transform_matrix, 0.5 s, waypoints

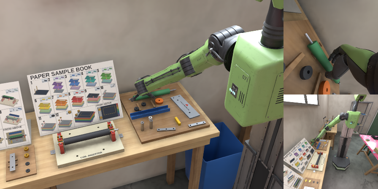R 136 -707 44, -55 -16 -82, 0 -98 19, 40, tips 15 19 124, 24 74 125, 7 74 126, -10 40 66. Base. Camera 634 622 1052, -26 -77 -58, -95 32 -1
matrix: 0.834 0.004 -0.552 0.136 -0.100 -0.982 -0.159 -0.707 -0.543 0.187 -0.819 0.044; gripper: 0.040; thumb: 0.015 0.019 0.124; index: 0.024 0.074 0.125; middle: 0.007 0.074 0.126; ring: -0.010 0.040 0.066
base: 0.000 0.000 0.000

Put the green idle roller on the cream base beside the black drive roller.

matrix: 0.840 0.002 -0.542 0.137 -0.093 -0.985 -0.148 -0.708 -0.534 0.175 -0.827 0.038; gripper: 0.030; thumb: 0.015 0.024 0.124; index: 0.024 0.069 0.125; middle: 0.007 0.068 0.126
